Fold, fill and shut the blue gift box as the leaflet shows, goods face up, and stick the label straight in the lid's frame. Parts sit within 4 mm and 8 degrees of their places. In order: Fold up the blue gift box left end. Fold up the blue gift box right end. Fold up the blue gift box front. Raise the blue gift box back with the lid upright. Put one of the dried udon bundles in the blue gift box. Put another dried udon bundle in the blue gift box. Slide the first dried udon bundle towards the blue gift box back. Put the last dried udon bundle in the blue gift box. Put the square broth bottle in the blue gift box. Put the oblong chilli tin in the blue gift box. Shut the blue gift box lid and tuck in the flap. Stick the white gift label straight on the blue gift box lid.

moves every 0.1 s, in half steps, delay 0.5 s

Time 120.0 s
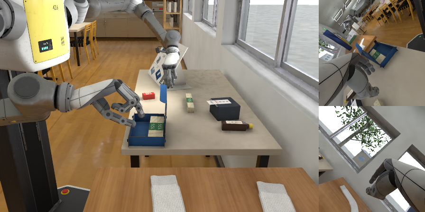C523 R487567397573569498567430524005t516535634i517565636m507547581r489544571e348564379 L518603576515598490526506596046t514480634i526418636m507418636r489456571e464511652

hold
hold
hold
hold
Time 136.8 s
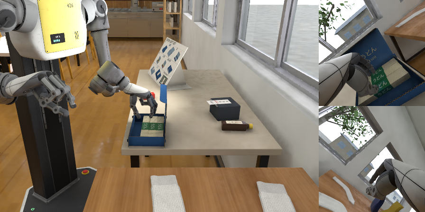C523 R445567411572564473566425496005t516535634i517565636m507547581r489544571e310570446 L487620518517599500401517502036t514475635i526424636m507423636r489456569e437612597

L484474513486500492500t500502500i500497500m500498500
L467446519471500488500t499505500i500494500m500494500e481510540
L463420516461502483500t499509500i500491500m500491500e481508540
L474402506454502481500t498511500i500490500m500489500e489506526
L514394492454502486500t498511500i500489500m500489500e512500504
L557398480457502489500t498511499i500489499m500489499e539492485
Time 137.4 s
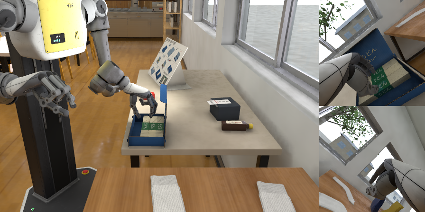C523 R445567411571564473566425496005t516535634i517565636m507547581r489544571e310570446 L487620518518598499402518502036t514475635i526424636m507423636r489456571e437612597

L594418476467502493500t498511499i500489499m500489499e576482481
L616442478478502498500t498511499i500489500m500489500e629466499
L629460484486502503500t498511499i500490500m500489500e641454509
L635474488491502506500t498511500i500489500m500489500e612456506
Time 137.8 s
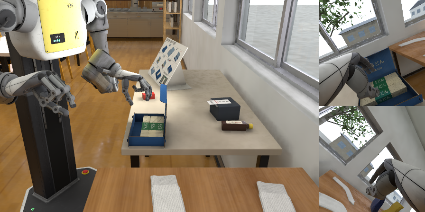C523 R444567411572564473566425496005t516535634i517565636m507547581r489544571e309570446 L481601519529591470404529496056t513486635i526413636m507413636r489456571e433614604

L639488493498500505500t499509500i500491500m500491500e575464494
L639500497502500506500t499505499e560466489
L638512502506500509500e562462493
L638522508508500510500e568456497
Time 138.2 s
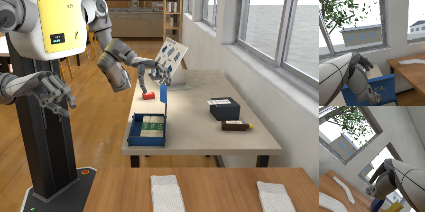C523 R445567411571564473566425496005t516535634i517565636m507547581r489544571e310570446 L502585513531582451405531491085t510499634i526398635m507398635r489456571e450610602

L636532513513500510500e566454498
L634542518517500511500e564450494
L627554523521500511500e559448492
L619564529523500510500e555448487
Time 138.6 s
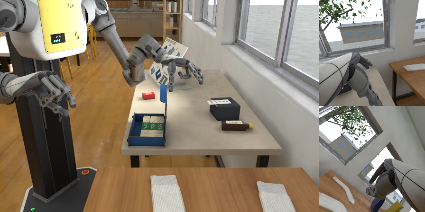C523 R445567411571564473566425496005t516535634i517565636m507547581r489544571e309570446 L532584511525583451403525492104t509510633i526389635m507388635r489456571e469601602

L608574535526500511500
L597582539529500512500
L577588538530500510500
L556588534531500507500
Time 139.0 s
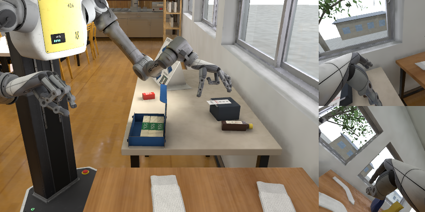C523 R445567411571564473566425496005t516535634i517565636m507547581r489544571e309570447 L561593513517590461401516495104t509510633i526390636m507388635r489456571e483591601

L534576525528498506500
L516562519524498506500
L507538512514500503500
L500516506506500500500
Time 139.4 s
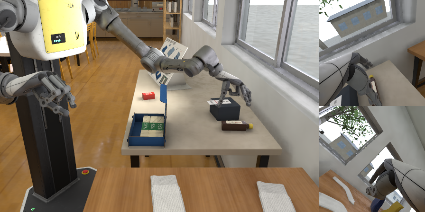C523 R445567411571564473566425496005t516535634i517565636m507547581r489544571e309570447 L583610520507598480400507498104t509510633i526389636m507388635r489456571e494580597

hold
hold
L500500504
hold
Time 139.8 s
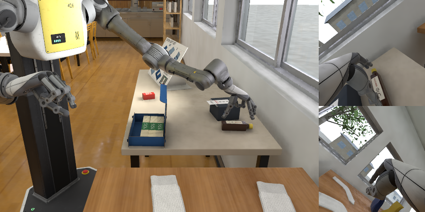C523 R445567411571564473566425496005t516535634i517565636m507547581r489544571e309570447 L589626526501600498400501499104t509510633i526390636m507388635r489456571e497573587

hold
hold
Lt500501500i500496499m500499500
Lt499508497i500488494m500494497r500500506
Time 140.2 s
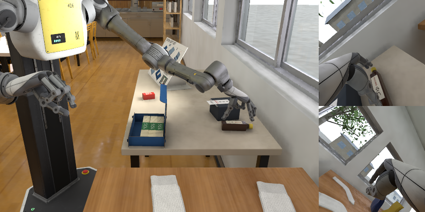C523 R445567411572564473566425496005t516535634i517565636m507547581r489544571e309570447 L589627526502600500400502499104t509510633i526390636m507388635r489456571e496573585

Lt498518491i500478486m500488492r498490530
Lt497525485i499477483m500475482r496451549
Lt498520486i499482485m500476481r498410533
Lt499513490i499488488r500419509
Lm499493493r503454491
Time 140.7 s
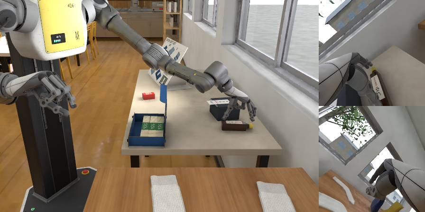C523 R445567411572564473566425496005t516535634i517565636m507547581r489544571e309570447 L589627526502600500400502499104t509511633i526387635m507387635r489456571e496573585

Lt500502498i500497497r502484492
Lm500499499r501490494
L499504503500500504500t500499501i500504504m500504504r501501502
L499516503501500513500t500497502i500506505m500505505
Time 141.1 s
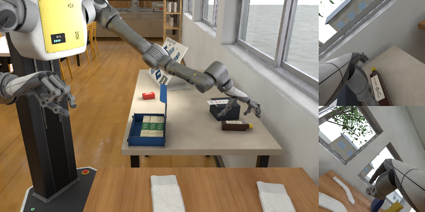C523 R445567411571564473566425496005t516535634i517565636m507547581r489544571e309570447 L589627526502600500400502499104t506536618i525362617m507361616r486390623e496573585

L499524503501500514500t500497502i500506505m500505505
L499530503t500496502i500505504m500505504r500502502
L499530503t500498501i501500500m500501500
L499522503t499493505i500503502m500502501
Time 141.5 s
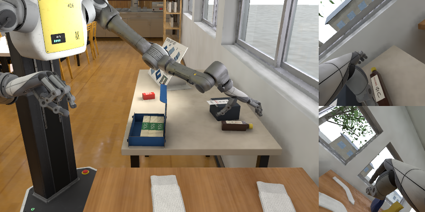C523 R445567411572564473566425496005t516535634i517565636m507547581r489544571e309570447 L589627526501600500400501499104t506539615i525358612m506357612r488359610e496573585

L497514503t500498501i500501501m500501501
L497508503t499495503i500502501m500502501
Lt500501499i500500501m500500501
hold
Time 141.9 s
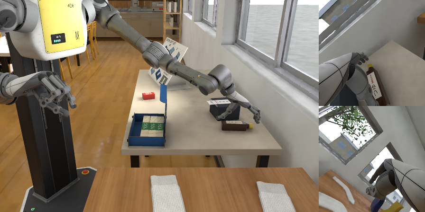C523 R445567411571564473566425496005t516535634i517565636m507547581r489544571e309570447 L589634526494600501400494499104t506535617i525365618m506364619r489365615e497569580

hold
hold
hold
hold
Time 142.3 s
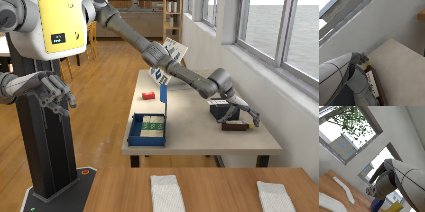C523 R445567411572564473566425496005t516535634i517565636m507547581r489544571e309570447 L589637526494600501400494499104t506532619i525366619m506365619r489365616e496569578

L495498504
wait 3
Lt500499502i500502502m500502502r500501501
Lt500496505i500505504m500506504r500505504
Lt501491507i500509507m500509507r500508507
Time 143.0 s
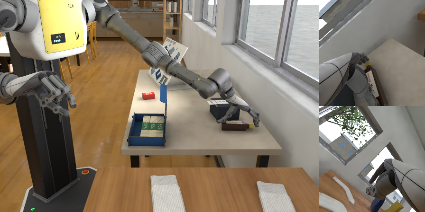C523 R445567411572564473566425496005t516535634i517565636m507547581r489544571e309570447 L589637526494600501400494499104t506533619i525366620m506365620r489365616e496569578

Lt500495505i500510508m500511508r500510508
Lt500500499i500504503m500503502r500506505
Lt499496501i500501499m500499497
Lt499494502
Lt500489506i500502500m500502500r500503502
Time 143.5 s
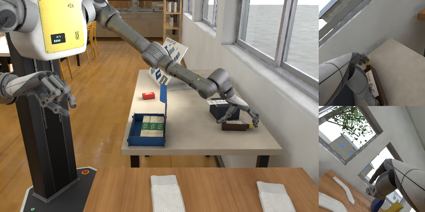C523 R445567411572564473566425496005t516535634i517565636m507547581r489544571e309570447 L589637526494600501400494499104t506531622i525369623m506369623r489368618e496570578

Lt500493504i500504503
L499496503t499497502i500507504m500504503
L497490503t498497501
L497478503t498495502
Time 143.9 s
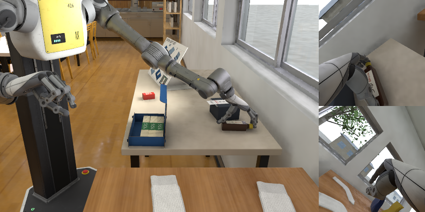C523 R445567411571564473566425496005t516535634i517565636m507547581r489544571e309570447 L589637526494600501400494499104t506530623i525374626m506372625r489375624e496569578

L499462503t498493502i499506502
L499448503t498492503m500502501
L497444503t499491503
L497462503t499492503i500502501m500502501r500501500
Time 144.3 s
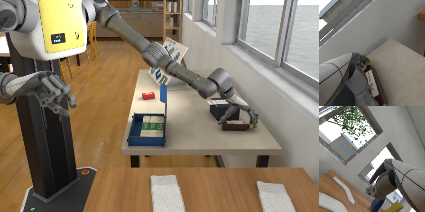C523 R445567411572564473566425496005t516535634i517565636m507547581r489544571e309570447 L589636526494600501400494499104t507526627i525374626m506373626r489378626e496570578

L499484503t499507497i500495499m500499501r500501501
Lt499506497i500498501m500502503
Lt499505496i500500501m500503503
Li500503502
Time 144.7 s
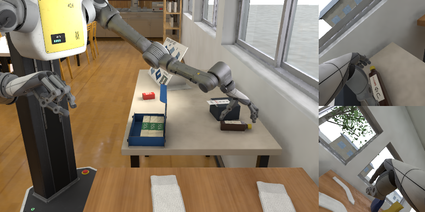C523 R445567411572564473566425496005t516535634i517565636m507547581r489544571e309570447 L589628526494600500400494499104t508519629i525380629m506376627r489378626e497570582

Lt500498500
Lt500497501i500502501m500502501
Lt500487504i500508503m500505501
Lt500499501i501500500m501500500
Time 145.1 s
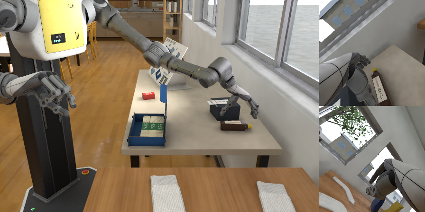C523 R445567411571564473566425496005t516535634i517565636m507547581r489544571e309570447 L589625526494600501400494499104t507521628i525377629m506377629r489379627e498570583

L497492503499502498500t500501500i500498499m500499499
L495470509500506489500m500497500
L489446517499512481500m500499500
L480426531498520473500
L470414548497526465500
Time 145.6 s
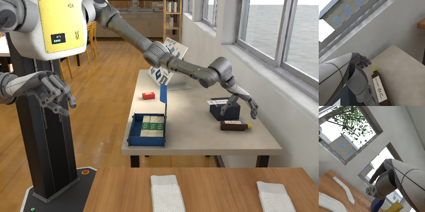C523 R445567411572564473566425496005t516535634i517565636m507547581r489544571e309570447 L589625526494600501400494499104t508516629i524382631m506381631r489379627e498570583

L460408567495534461500
L452406581495540459500e476528658
L448410591490542459500e468514670
L444418597488544459500e457500674
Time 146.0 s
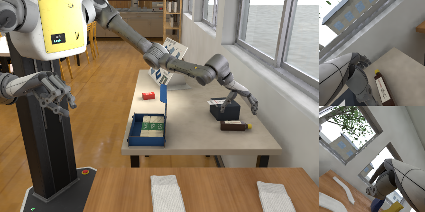C523 R445567411572564473566425496005t516535634i517565636m507547581r489544571e309570447 L588619527502600501400502503104t508517629i525380630m507380631r489379627e497573590

L438424600487544462500
L434428601486544465500
L431434598486542469500
L428442595487538473500
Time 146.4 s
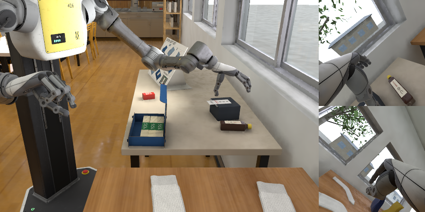C523 R445567411572564473566425496005t516535634i517565636m507547581r489544571e309570447 L581599540530595494408531526104t508517629i524380630m507380631r489379627e493582619

L430450583489530477500
L436458572490524480500
L447466557493520483500
L460476541496514489500
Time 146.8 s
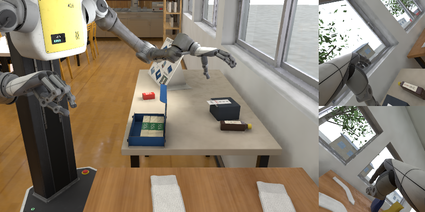C523 R445567411572564473566425496005t516535634i517565636m507547581r489544571e309570446 L569582560551582473434557548104t508517629i524380630m507380631r489379627e480581656

L477486524498508494500
L489494511
hold
L499500503
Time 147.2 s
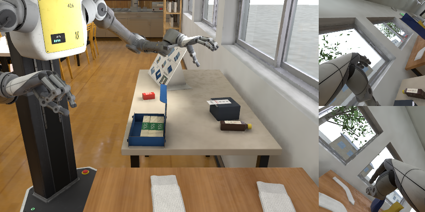C523 R445567411572564473566425496005t516535634i517565636m507547581r489544571e309570446 L555570577557569455458572556104t508517629i524380630m507380631r489379627e463572681

hold
hold
hold
hold
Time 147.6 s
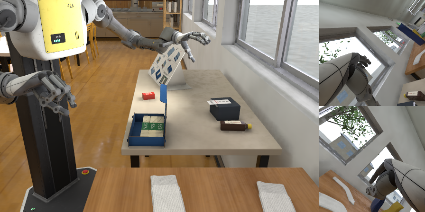C523 R445567411571564473566425496005t516535634i517565636m507547581r489544571e309570446 L549566582558565450466575557104t508517629i524380630m507380631r489379627e457568687

hold
hold
L499498498
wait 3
Rt500498501i500504501m500500501
Rt498488503i499516503m499500513
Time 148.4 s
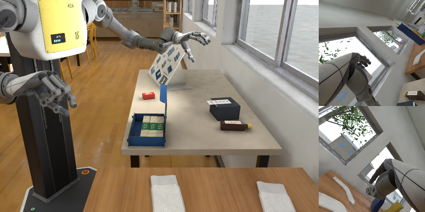C523 R445567411571564473566425496005t516535634i517565636m507547581r489544571e309570446 L549567583557565450466575557104t508517629i524380630m507380631r489379627e457568688

Rt495472502i501528502m498517538
Rt494464499i504534500m499547550
Rt495467496i508529497m499561538
Ri504519496m501541515
Ri505509498m502524502
